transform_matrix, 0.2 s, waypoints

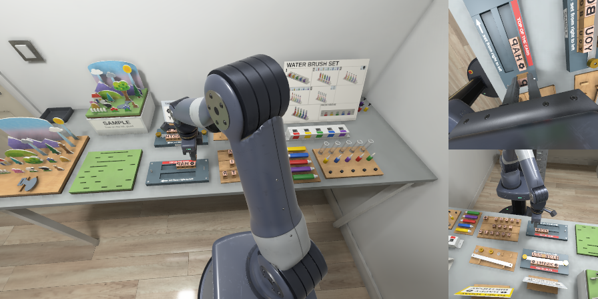R 463 239 99, 0 -1 -100, 100 0 0, 19. Base. Camera 16 149 685, 62 -5 -78, -7 -100 0
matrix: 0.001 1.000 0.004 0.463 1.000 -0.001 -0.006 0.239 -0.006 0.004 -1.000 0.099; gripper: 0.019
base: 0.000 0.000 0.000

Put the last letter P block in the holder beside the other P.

matrix: 0.000 1.000 0.004 0.462 1.000 0.000 -0.001 0.290 -0.001 0.004 -1.000 0.094; gripper: 0.000
